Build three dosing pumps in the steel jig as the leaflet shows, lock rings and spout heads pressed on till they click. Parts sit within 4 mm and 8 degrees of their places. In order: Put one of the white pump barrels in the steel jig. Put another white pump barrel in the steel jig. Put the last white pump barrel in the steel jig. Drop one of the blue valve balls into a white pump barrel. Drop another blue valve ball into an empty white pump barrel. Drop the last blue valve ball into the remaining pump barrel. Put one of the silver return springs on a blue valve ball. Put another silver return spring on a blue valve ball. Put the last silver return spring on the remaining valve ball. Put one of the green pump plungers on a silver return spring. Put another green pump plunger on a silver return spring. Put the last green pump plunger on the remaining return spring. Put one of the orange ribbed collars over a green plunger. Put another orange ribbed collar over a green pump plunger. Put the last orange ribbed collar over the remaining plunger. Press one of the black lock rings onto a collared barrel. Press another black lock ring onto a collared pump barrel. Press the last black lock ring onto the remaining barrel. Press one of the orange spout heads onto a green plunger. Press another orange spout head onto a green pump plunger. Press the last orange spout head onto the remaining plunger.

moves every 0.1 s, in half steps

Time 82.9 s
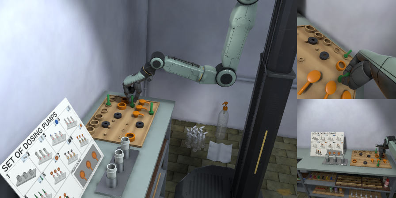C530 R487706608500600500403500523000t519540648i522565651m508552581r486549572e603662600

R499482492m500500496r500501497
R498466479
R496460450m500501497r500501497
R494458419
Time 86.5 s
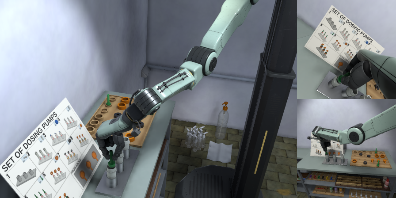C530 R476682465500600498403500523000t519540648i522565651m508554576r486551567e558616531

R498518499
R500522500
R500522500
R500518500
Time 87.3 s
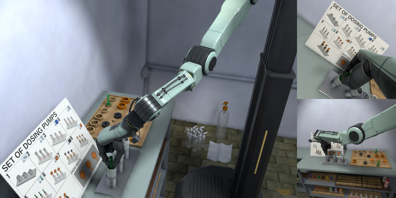C530 R475688465500600497403500523000t519540648i522565651m508554576r486551567e558615531

hold
hold
R500502500t502507498i501493498
Rt499500500i500499500
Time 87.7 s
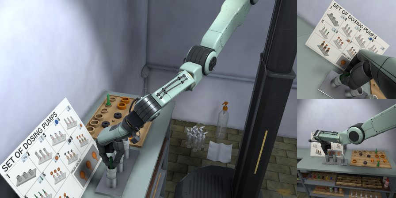C530 R475688465500600497403500523001t519540648i522565651m508554576r486551567e558615531

Rt500499500i500501500
Rt500499500
hold
R500498503t501499500i500501500
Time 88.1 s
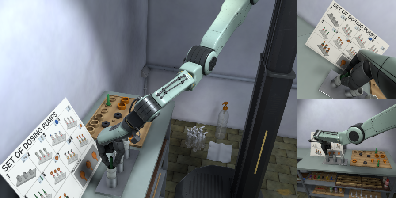C530 R475688465500600497403500523004t519538649i522567651m508554576r486551567e558615531

R503486507500502500500t500495500i499505499m500500501r500500501
R504472512500506500500t500491500i498514499m500500502r500498506
R510470531500510500500t500490500i498514499m500499509r500497508
R516478550501512498500t500491500i498513500m500499506r500497508
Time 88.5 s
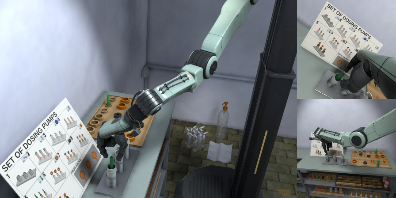C530 R477683469499600497404500528019t519528649i520580650m508553581r486549574e560621534

R520484566501514498500t500495500i499506500m500499509r500499506
R523486578501518498500t500499500m499500506r500500504
R526492587503522500500t500501500m500499504
R529494594503522500500t500502500m500500502r500500502
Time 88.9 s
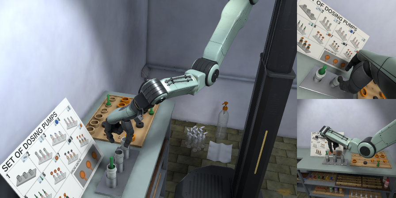C530 R481680484499600497408500539024t519525649i520585650m508552588r486548579e565634544

R530496600501522498500t500503500
R529500601501524498500m500501501
R529502601504524498500
R530502600504524498500
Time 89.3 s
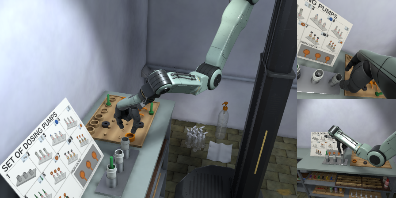C530 R489680509499600497417501556021t519528649i520584650m508552589r486548580e572645557

R530504600504524498500
R530504600504524498500
R529506601501524498500
R529508601501524498500
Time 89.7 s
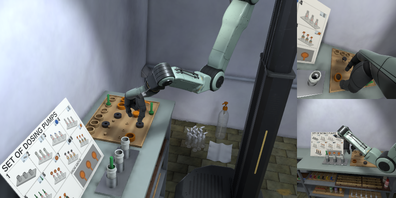C530 R495680531499600497429501570021t519528649i520584650m508552589r486548580e578652568

R529508601504524498500
R530508600504524498500
R530512600503524500500
R530514600503524500500
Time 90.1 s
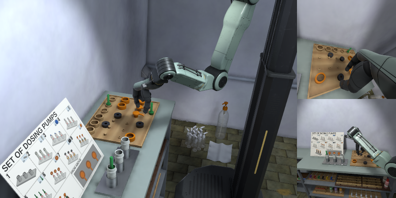C530 R502682552499600498442501582021t519528649i520584650m508552589r486548580e585657579

R527514600503524500500
R527518600503524500500
R528520599503524500500
R529522597503524500500
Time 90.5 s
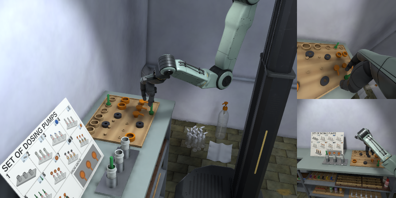C530 R508686574499600499458501591021t519528649i520584650m508552589r486548580e594660589

R528522591501522498500
R524524576501520498500
R517528559504516498500
R511526537503510500500
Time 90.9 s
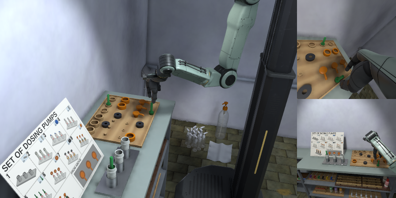C530 R513692590500600499470501596021t519528649i520584650m508552589r486548580e601661595

R506522519
R503512507
hold
R500500500
hold
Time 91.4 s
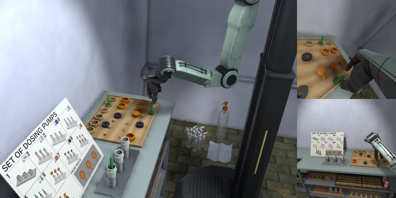C530 R514694591500600500471500596021t519528649i520584650m508552589r486548580e603662596

R500504500t500502500i500498500
R500520500t500505500i500495500
R500536500
R500542500t500504500i501495500
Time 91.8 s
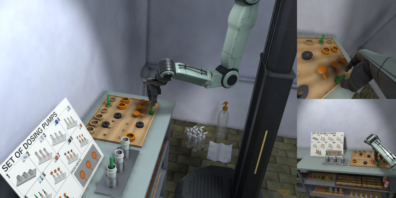C530 R514698591500600500471500596015t519532649i520581650m508552589r486548580e604662596

R502538501t500504500i501495500
R502530501t500504500i501495500
R500520500t500504500i500495500
R500512500t500504500i500495500
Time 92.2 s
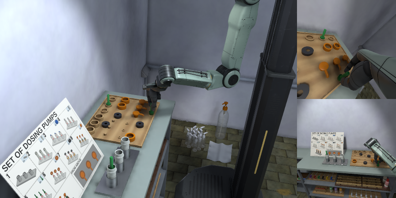C530 R514705591500600500471500596008t520537649i521575650m508552589r486548580e605662597

Rt500504500i500495500
Rt500504500i501495500
R500500500t500504500i501495500
Rt500505500i501494500
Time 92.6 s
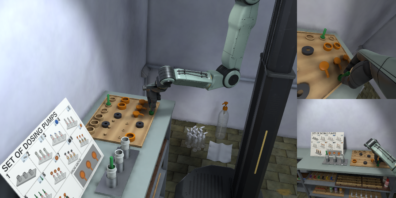C530 R514706591500600500471500596001t520541649i522570651m508552589r486548580e605662597

Rt500503499i500496499r500500499
Rt500508497i501492496m500500497r500500497
Rt501513495i502488494m500500496r500500496
Ri502488496m500500496r500500496
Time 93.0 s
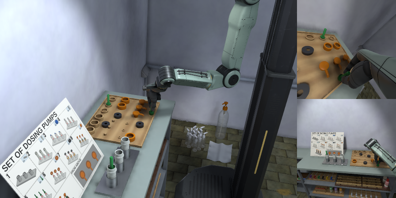C530 R514706591500600500471500596000t519542648i522568650m508553587r486548577e605662597

Rm500500496r500500496
Rm500500496r500500497
Rt502511497i502487496m500500496r500501497
R498496499m500500496r500501497
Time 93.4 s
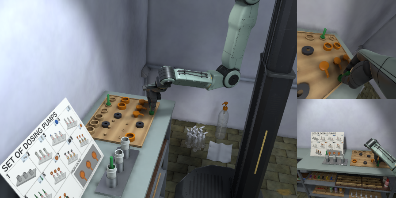C530 R514706591500600500471500596000t519543648i522568650m508553582r486548573e605662597

R497480493500498500500
R494464481500494500500m500500497r500501497
R486456454501490498500
R479454429501488498500m500501497r500501498
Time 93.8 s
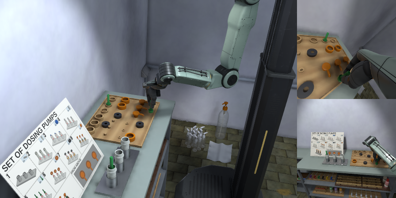C530 R512699586500600500467500594000t519542648i522568650m508553578r486550569e602662595

R473458414500488500500
R470462408500488500500r500502499
R471466406498486499500
R470470405498486499500
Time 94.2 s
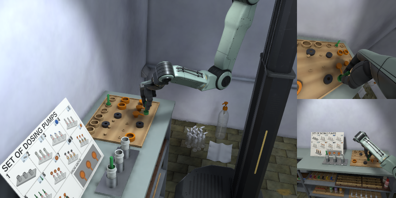C530 R506690566500600501458499591000t519542648i522568650m508554576r486552568e591659586

R470474405497486500500
R468474404499484502500
R469474402500484500500
R472472401498486499500
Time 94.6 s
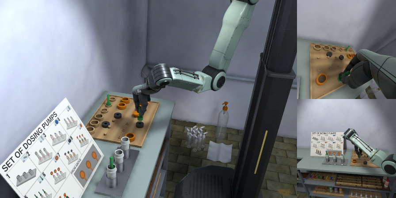C530 R499685545500600501448499585000t519542648i522568650m508554576r486552568e581654574

R474474403498488499500
R472476401497486500500
R469478402497486500500
R469482402497486500500
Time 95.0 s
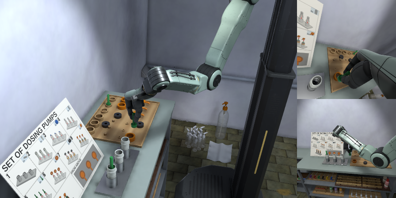C530 R493679523500600501440499580000t519542648i522568650m508554576r486552568e572646560

R469484402497486500500
R469486402499486502500
R470490400499486502500
R471496406497486500500
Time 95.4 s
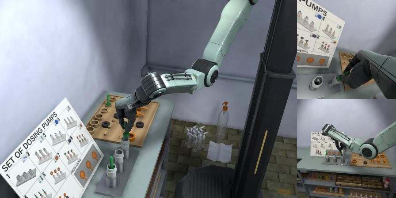C530 R486677501500600501432499573000t519542648i522568650m508554576r486552568e565634546

R475504418497488500500
R479512436497492500500
R486516458
R492518480497498500500
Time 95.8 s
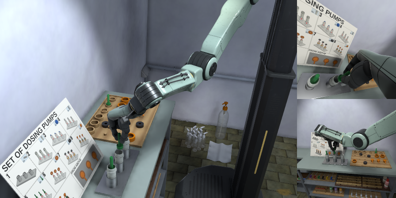C530 R482679486501600501427500569000t520542648i522568650m508554576r486552568e560622535

R497512493
hold
R499500502
hold
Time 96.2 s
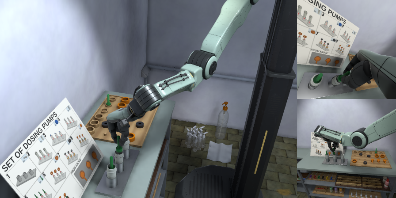C530 R481680485500600500427500568000t520542648i522568650m508554576r486552568e560621535

hold
R500502500499500502500
R500506503498500503500
R501512506494500505500
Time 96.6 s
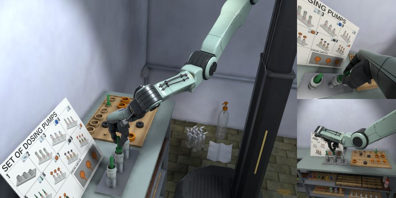C530 R481681485499600499427500568000t520542648i522568650m508554576r486552568e560623536

R501516506
R500518503
R500522500
R500524500
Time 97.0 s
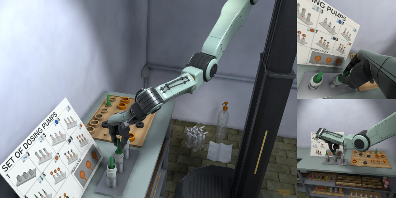C530 R481685486498600497427500568000t520542648i522568650m508554576r486552568e561625537

R502518501
R502512501
R500506500
hold
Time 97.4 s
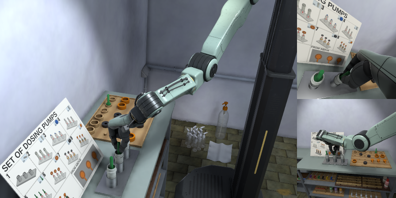C530 R481688486498600497427500568000t520542648i522568650m508554576r486552568e561625537

hold
hold
Rt502506498i501494498
R502502501t499500500i500499500
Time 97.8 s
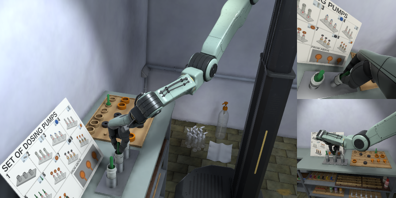C530 R481688486498600497427500568000t520542648i522568650m508554576r486552568e561625537

Rt500499500i500501500
hold
Rt500499500i500501500
R500496500i500501500
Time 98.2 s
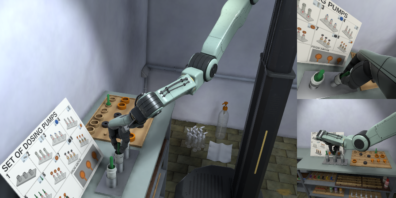C530 R481688486498600497427500568003t519540649i522570651m508554576r486552568e561625537

R500478500t500495500i499505500m500500501r500500501
R499458502t500492500i498510499m500500502r500498505
R496448512t500490500i498512500m500499508r500497508
R494448525t500491500i499510500m500499505r500497508
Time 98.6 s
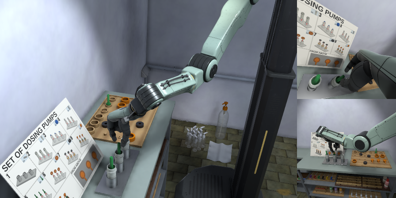C530 R481679488497600497427500568017t519531649i520581650m508553581r486549574e561626538

R490456552t500495500m499499508r500499506
R485466576503500500500t500499500m499500506r500500504
R480478594m500500506r500500502
R479488603501500498500
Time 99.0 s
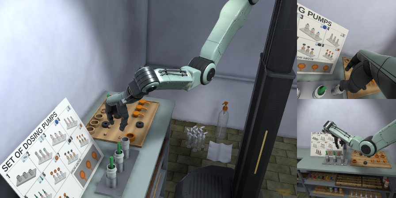C530 R478673502497600497427500568021t519528649i520585650m508552588r486549579e562634547

R478496607m500500502
R477500604
R477502604503500500500
R480506604
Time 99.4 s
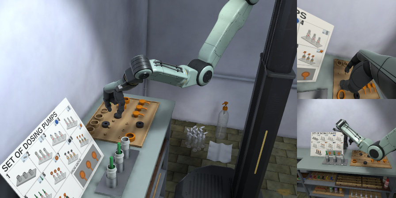C530 R473672528498600498427500568021t519528649i520585650m508552589r486549579e563642561

R480508604r500500501
R477510604
R477514604
R479516603503500500500
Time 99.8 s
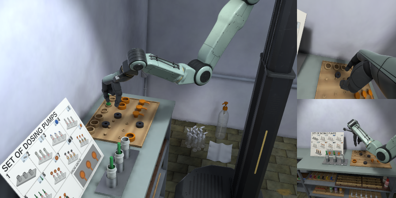C530 R469675548498600498427500568021t519528649i520585650m508552589r486549580e564647573

R479516603
R480518604
R480520601501502498500
R480522601
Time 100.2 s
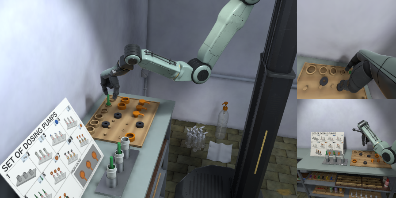C530 R463679574500600499427501568021t519528649i520585650m508552589r486549580e565650582

R480524601502500501500
R480526601
R481530599502500501500
R482534595
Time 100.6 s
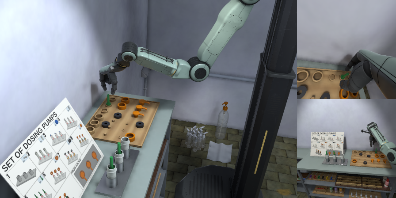C530 R459686596500600499427501568021t519528649i520585650m508552589r486549580e566652591

R484536582
R486536564503500500500
R492532539
R496524519
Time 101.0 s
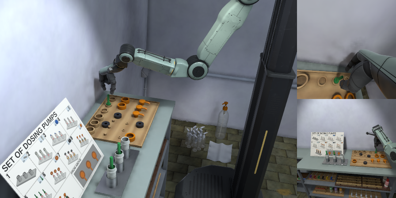C530 R457692608501600500427501568021t519528649i520585650m508552589r486549580e566652596

R498514506
hold
hold
hold
R502518501t500504500i500495500
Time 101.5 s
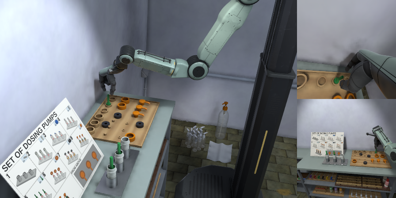C530 R456694609500600500427500568021t519528649i520585650m508552589r486549580e566652596

R502536501t500505500i500494500
R500542500t500505500i500494500
R500538500t500504500i501493500
R500530500t500504500i501493500
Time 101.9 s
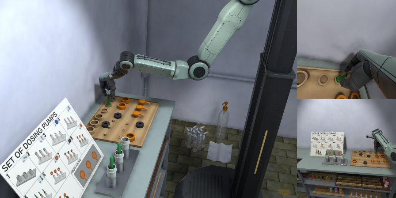C530 R456701609500600500427500568013t519534649i520579650m508552589r486549580e567652596

R500522500t500504500i501493500
R500512500t500504500i501494500
R500506500t500504500i501494500
Rt500504500i501494500
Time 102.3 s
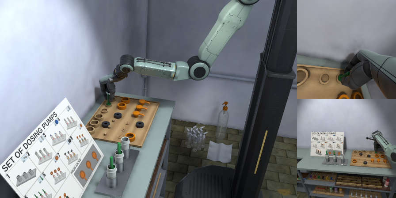C530 R456706609500600500427500568004t520538649i522570651m508552590r486549580e567653597

Rt500505500i501493500
Rt500503499i500496498
Rt501507497i501492496m500500498r500500497
Rt501512496i502488495m500500496r500500496
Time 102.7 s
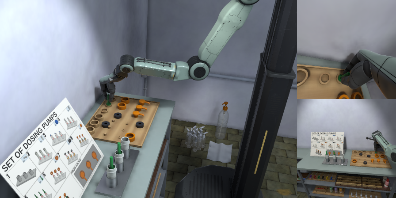C530 R456706609500600500427500568001t519540649i522567651m508552589r486549580e567653596

Rt501513496i502487496
Rm500500496r500500497
Rm500500496r500500497
Rm500500496r500500497
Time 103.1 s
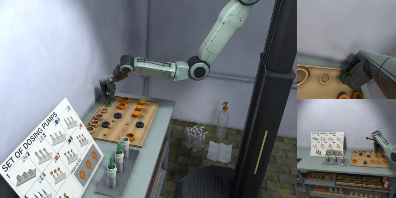C530 R456706609500600500427500568000t519541648i522566651m508552584r486549575e567653596

Ri502488495m500500496r500501497
R501498498m500500496r500501497
R502482497
R503464492m500500497r500501497
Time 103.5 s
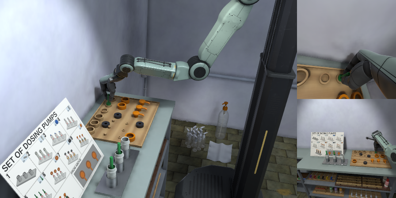C530 R457705609500600500427500568000t519541648i522566650m508553579r486550571e568653596

R509454470
R515452444t502512496i502488496m500501498r500501497
R521456422500500500500
R527460411
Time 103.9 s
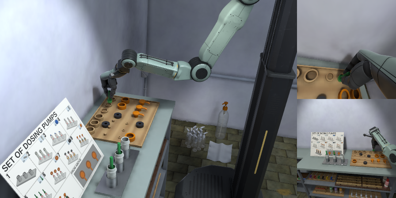C530 R460694598499600500427499568000t519541648i522566650m508554576r486551568e569653593

R527464406
R527466404
R528468402
R528472402
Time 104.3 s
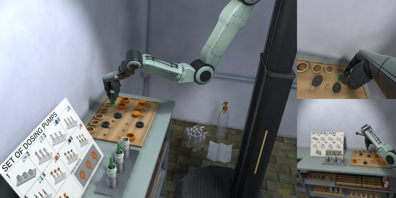C530 R466686577499600501427499568000t519541648i522566650m508554576r486551567e570653586

R528474402
R528474402
R528478402
R526480401
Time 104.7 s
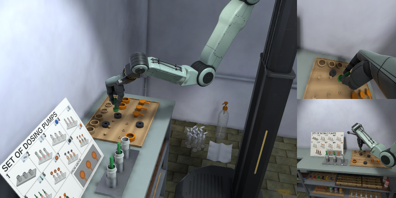C530 R471682558499600501427499568000t519541648i522566650m508554576r486551567e569651577

R529480400
R529482400
R528486402
R528488402
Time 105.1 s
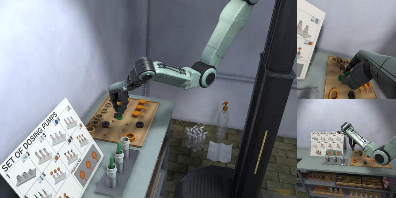C530 R478677533499600501427499568000t519541648i522566650m508554576r486551567e568647566

R528492402
R527496404
R524504419
R520510433t503512497r500501500
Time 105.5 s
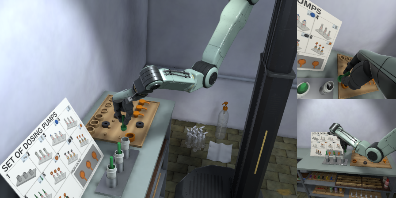C530 R483676515500600501427499568000t519541648i522566650m508554576r486551567e567641555

R513516458
R505518479
R503512492
hold
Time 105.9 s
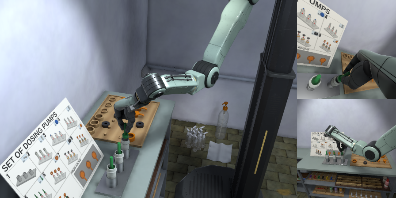C530 R486680506500600501427499568000t519541648i522566650m508554576r486552567e567639551

hold
R499500502
hold
hold
R500506500502500501500
